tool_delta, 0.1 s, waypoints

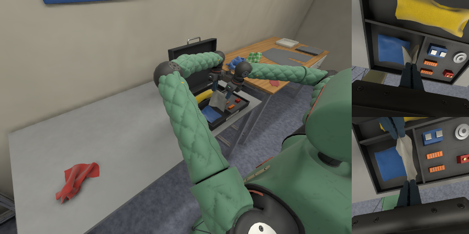R 364 599 835, -11 99 13, 77 0 64, 3. L 294 598 921, 11 98 -14, 77 0 63, 2. Base. Camera 772, 3 69 72, 100 -4 0

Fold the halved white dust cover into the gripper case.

R498509513500500500497 L503509512500500500498 B500499500
